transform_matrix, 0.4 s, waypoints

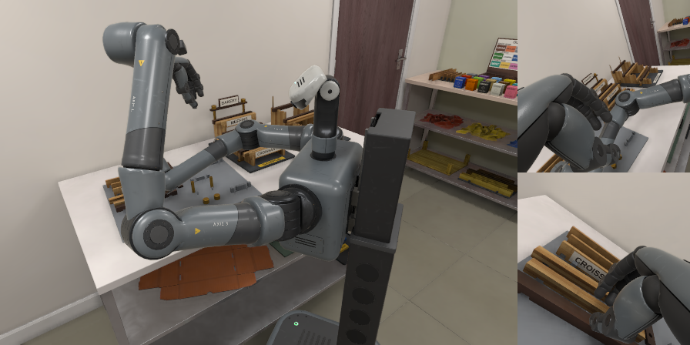R 719 9 68, 24 -11 -97, 79 -56 26, 18, tips 16 29 123, 25 64 125, 6 65 125, -14 64 121. L 344 139 496, -20 -34 -92, -37 89 -25, 29, tips 17 -24 123, 26 -70 125, 6 -70 124, -15 -70 121. Base. Camera -149 808 728, 38 -79 -48, -91 -42 -3
right matrix: 0.564 0.791 0.239 0.719 0.824 -0.556 -0.108 0.009 0.047 0.258 -0.965 0.068; gripper: 0.018; thumb: 0.016 0.029 0.123; index: 0.025 0.064 0.125; middle: 0.006 0.065 0.125; ring: -0.014 0.064 0.121
left matrix: -0.906 -0.373 -0.200 0.344 -0.292 0.893 -0.342 0.139 0.306 -0.252 -0.918 0.496; gripper: 0.029; thumb: 0.017 -0.024 0.123; index: 0.026 -0.070 0.125; middle: 0.006 -0.070 0.124; ring: -0.015 -0.070 0.121
base: 0.000 0.000 0.000

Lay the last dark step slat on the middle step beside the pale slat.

right matrix: 0.569 0.785 0.246 0.718 0.821 -0.559 -0.113 0.010 0.049 0.266 -0.963 0.028
left matrix: -0.906 -0.373 -0.200 0.344 -0.293 0.893 -0.342 0.138 0.307 -0.252 -0.918 0.496; index: 0.025 -0.069 0.125; ring: -0.014 -0.071 0.121
